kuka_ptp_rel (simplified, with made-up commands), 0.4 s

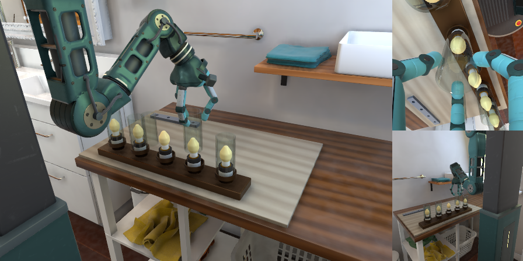R joints 3 -7 133 -30 -96 -142, 347 -67 207, 0 0 -100, -61 79 0, 46, tips 0 -32 152, 27 16 152, -27 15 152. Torso joints 840. Base. Camera -256 -492 528, 74 51 -44, 55 -84 -4

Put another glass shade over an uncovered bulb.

PTP_REL {A1 0.24, A2 -1.09, A3 -2.16, A4 0.27, A5 2.93, A6 1.44}
GRIP(30.8)
SET_index({index_x 1.3, index_y -0.4, index_z 0.6})
